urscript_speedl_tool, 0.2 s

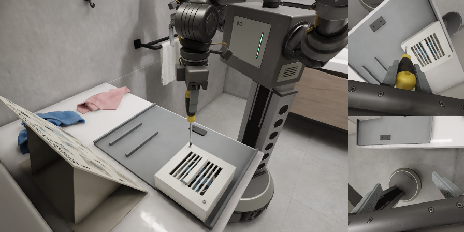R 48 254 919, 4 90 -43, -91 20 35, 110. L 49 295 462, 0 100 0, 10 0 -100, 31. Base. Camera 527, 0 59 81, 100 0 0

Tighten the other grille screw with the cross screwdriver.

speedl(in_tool([0.000, 0.000, 0.000, 0.00, 0.00, 0.00]), a=5) # right
rq_move(0) # right
speedl(in_tool([0.002, 0.002, 0.027, 0.00, 0.00, -0.66]), a=5) # left
rq_move(204) # left
set_base([0.000, 0.000, 0.00])
